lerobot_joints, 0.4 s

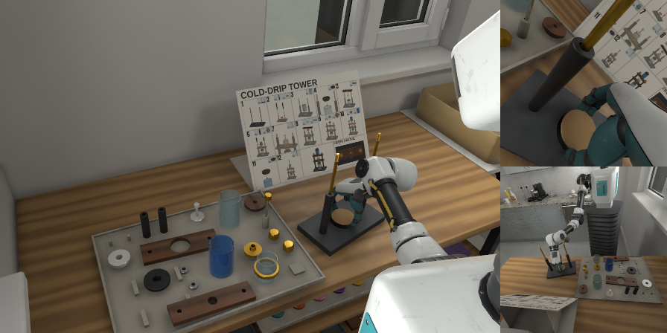R joints 40 0 60 18 -66 -31, 639 -179 40, 0 0 -100, 88 48 0, 57, tips 15 11 124, 24 83 125, 7 83 125, -10 42 58, -22 41 52. Torso joints 372. Base. Camera -153 240 825, 79 -16 -60, -17 -98 4
{"j1.pos": 39.7, "j2.pos": -0.1, "j3.pos": 59.7, "j4.pos": 18.2, "j5.pos": -65.6, "j6.pos": -31.1, "grip.pos": 60, "thumb_x.pos": 15.1, "thumb_y.pos": 10.6, "thumb_z.pos": 124.1, "index_x.pos": 24.0, "index_y.pos": 82.6, "index_z.pos": 125.5, "middle_x.pos": 6.5, "middle_y.pos": 83.1, "middle_z.pos": 125.2, "ring_x.pos": -9.6, "ring_y.pos": 41.5, "ring_z.pos": 58.0, "little_x.pos": -21.7, "little_y.pos": 41.3, "little_z.pos": 52.3, "t1.pos": 372.3, "forward.pos": 0.0, "left.pos": 0.0, "turn_left.pos": 0.0}

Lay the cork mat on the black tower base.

{"j1.pos": 39.8, "j2.pos": 0.0, "j3.pos": 58.5, "j4.pos": 18.4, "j5.pos": -64.6, "j6.pos": -31.5, "grip.pos": 45, "thumb_x.pos": 15.8, "thumb_y.pos": 17.7, "thumb_z.pos": 124.4, "index_x.pos": 23.7, "index_y.pos": 79.1, "index_z.pos": 125.4, "middle_x.pos": 6.5, "middle_y.pos": 79.3, "middle_z.pos": 124.6, "ring_x.pos": -9.7, "ring_y.pos": 41.7, "ring_z.pos": 57.9, "little_x.pos": -21.1, "little_y.pos": 40.5, "little_z.pos": 52.8, "t1.pos": 372.2, "forward.pos": 0.1, "left.pos": 0.0, "turn_left.pos": 0.0}
